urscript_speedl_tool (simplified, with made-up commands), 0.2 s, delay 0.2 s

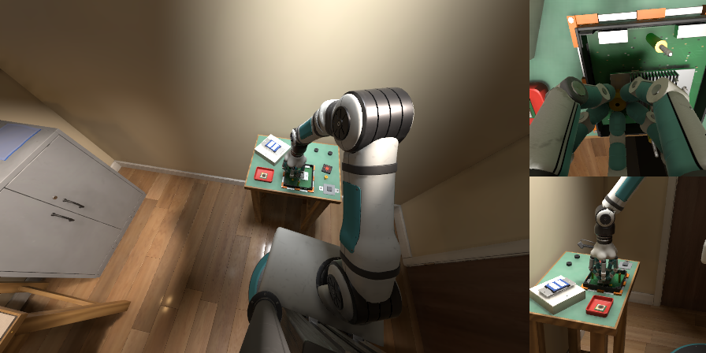R 146 780 497, 0 100 0, 37 0 -93, 20, tips 0 -18 146, 17 -6 146, 10 14 147, -11 15 146, -17 -6 146. Camera 834, 0 86 51, 100 0 0

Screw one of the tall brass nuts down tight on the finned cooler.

speedl(in_tool([0.003, 0.001, 0.000, -0.01, 0.00, -0.97]), a=5)
rq_move(215)
set_thumb([0.000, 0.000, 0.000])
set_index([0.000, 0.000, 0.000])
set_middle([0.000, 0.000, 0.000])
set_ring([0.000, 0.000, 0.000])
set_little([0.000, 0.000, 0.000])
